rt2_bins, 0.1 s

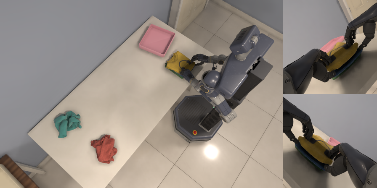R 314 -106 65, 41 27 -87, 83 28 48, 28, tips 15 26 124, 21 69 125, 4 68 125, -13 68 122, -28 69 109. L 306 34 66, 42 -25 -87, -84 26 -48, 27, tips 15 -26 124, 21 -68 124, 4 -68 125, -13 -67 121, -28 -70 109. Base. Camera 1 1023 1747, 25 -32 -91, -75 -66 2

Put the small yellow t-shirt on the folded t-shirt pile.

0 128 128 128 128 128 128 177 128 129 128 128 128 128 128 128 128 128 128 128 128 128 128 128 128 128 128 129 128 185 128 126 127 128 128 128 128 128 128 128 129 128 128 129 128 128 128 128
